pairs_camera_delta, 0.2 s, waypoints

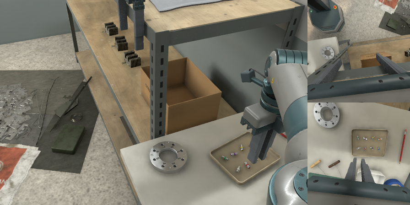R 260 134 731, -1 78 63, 90 -27 34, 17. L -68 -200 863, 0 77 63, -39 -58 71, 128. Camera 1518, 0 -77 -63

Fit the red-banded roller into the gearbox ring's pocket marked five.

R: position x=+10 y=+29 z=+63 rotation rx=+0.4 ry=+7.6 rz=+5.7 | L: position x=+0 y=+0 z=+0
